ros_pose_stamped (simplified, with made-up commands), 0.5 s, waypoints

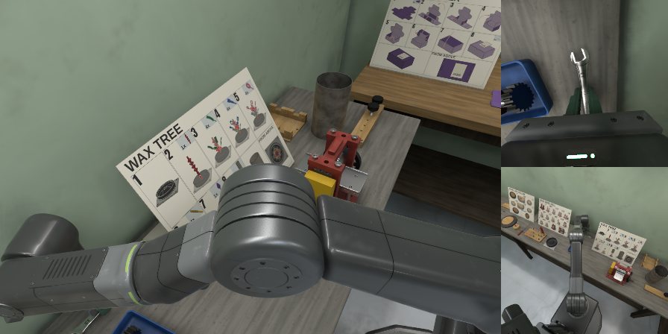R 742 319 13, 0 0 -100, 100 -3 0, 13. Camera 327 355 626, 42 -59 -69, -84 -54 -5
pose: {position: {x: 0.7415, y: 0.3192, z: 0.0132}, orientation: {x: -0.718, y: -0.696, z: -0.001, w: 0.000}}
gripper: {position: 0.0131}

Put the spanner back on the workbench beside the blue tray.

pose: {position: {x: 0.7419, y: 0.3181, z: 0.0130}, orientation: {x: -0.718, y: -0.696, z: 0.000, w: 0.000}}
gripper: {position: 0.0301}
